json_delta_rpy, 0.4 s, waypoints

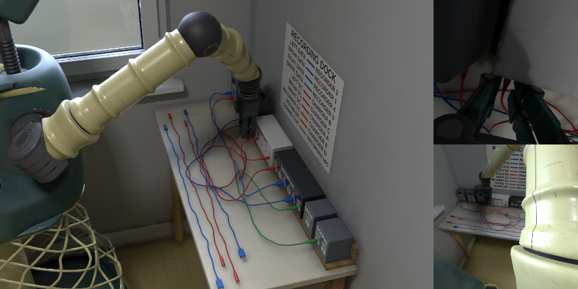R 787 -1 822, 0 0 -100, -13 -99 0, 20. Base. Camera 76 -1418 1904, 31 75 -59, 92 -38 0

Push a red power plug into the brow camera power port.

{"arm": {"position": {"x": -4.6, "y": 0.7, "z": 18.3}, "rotation": {"roll": 0.0, "pitch": -0.2, "yaw": 0.0}}, "base": {"forward": -0.2, "left": 0.0, "turn_left": 0.0}}
